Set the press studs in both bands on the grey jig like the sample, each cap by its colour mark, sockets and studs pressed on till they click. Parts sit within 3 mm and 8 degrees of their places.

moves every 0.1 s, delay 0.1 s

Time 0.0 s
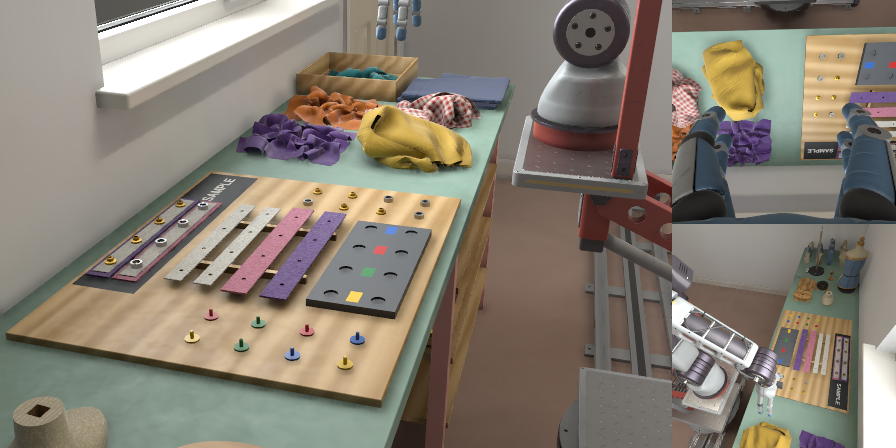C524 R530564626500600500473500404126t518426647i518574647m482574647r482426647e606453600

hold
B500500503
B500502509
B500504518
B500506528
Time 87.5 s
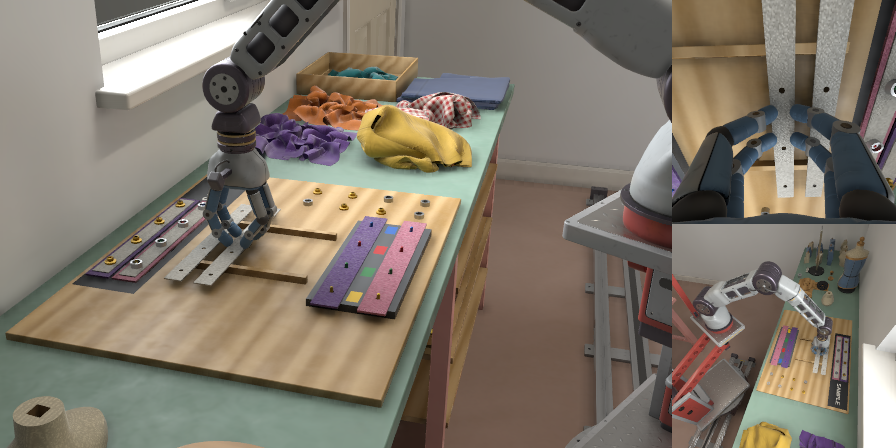C524 R461633541500600500404500527013t518486645i518514646m482514646r482483646e530507523

R503487499t500507497i500487495m500487495r500514495
R512487496t500508497i500486494m500486494r500515494
R523490493
R534494490
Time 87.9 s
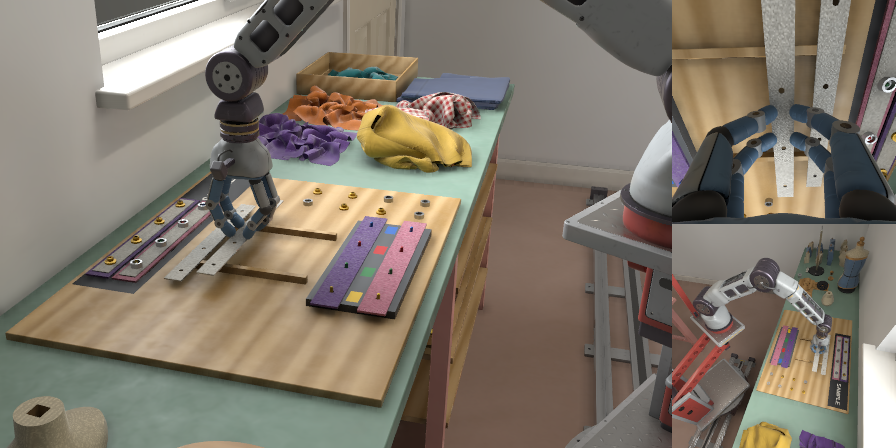C524 R465628540499600500404499527012t518486645i518514646m482514646r482483646e534500521

R542498488
R545499487
R546500487
R546500487
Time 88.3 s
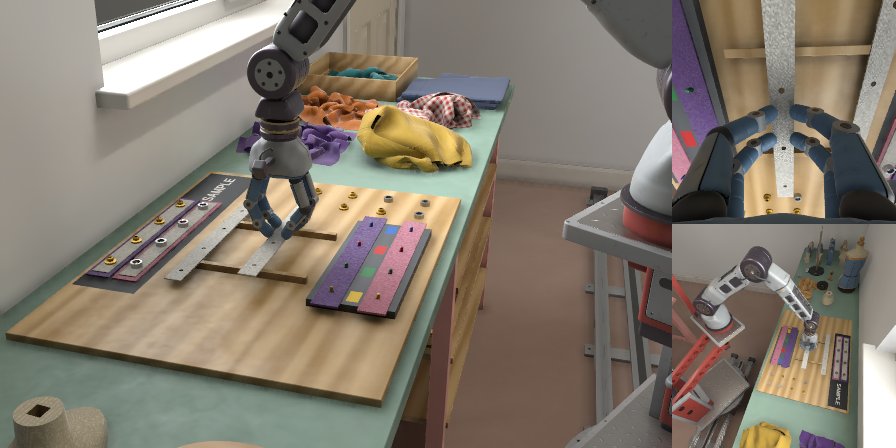C524 R483627535499600500404499527012t518486645i518514646m482514646r482483646e542489519

R545500488
R545500487
R545500487
R544500488
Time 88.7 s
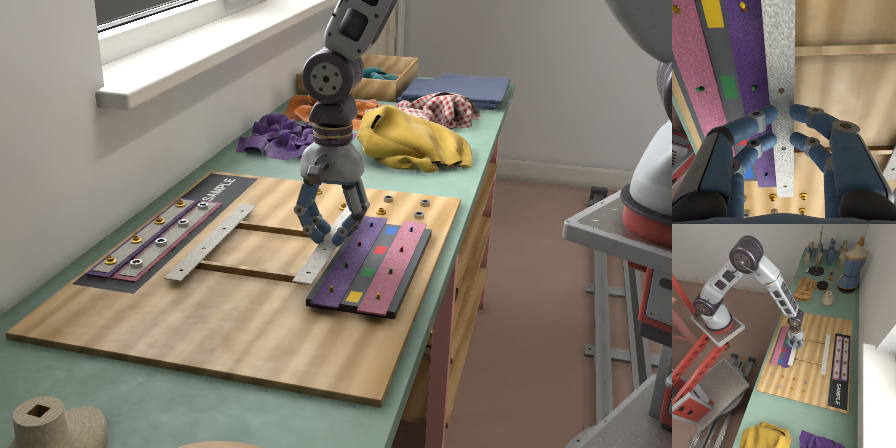C524 R503627529499600500404499527012t518486645i518514646m482514646r482483646e550481517

R541500489
R535501490
R527502492
R517503495
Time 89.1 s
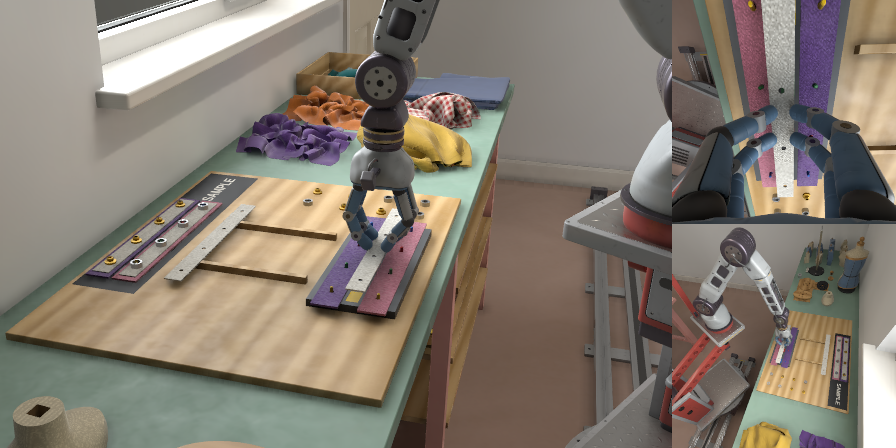C524 R521627524499600500404499528012t518486645i518514646m482514646r482483646e555477515

R509504497
R504504499499500499500
hold
hold
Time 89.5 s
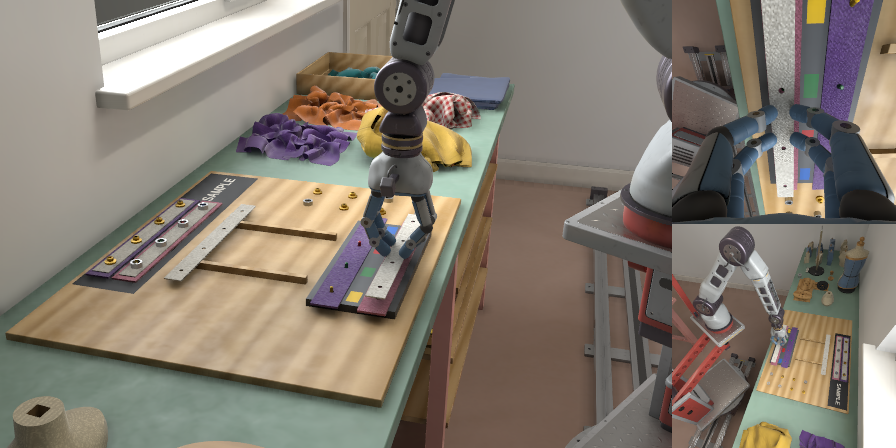C524 R524629523500600500404500528012t518486645i518514646m482514646r482483646e554477516

hold
R499503500
R498505501
R499506501
